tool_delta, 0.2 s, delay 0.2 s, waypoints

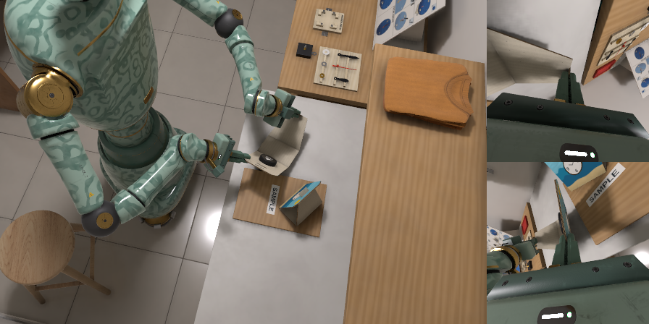R 28 1133 503, 82 57 11, -37 65 -66, 2. L 196 1157 679, 66 71 24, 40 -61 69, 2. Base. Camera 2029, 2 92 40, 100 -2 0

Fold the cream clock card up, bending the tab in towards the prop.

R495498511490494489501 L488488457506507495514 B500500500
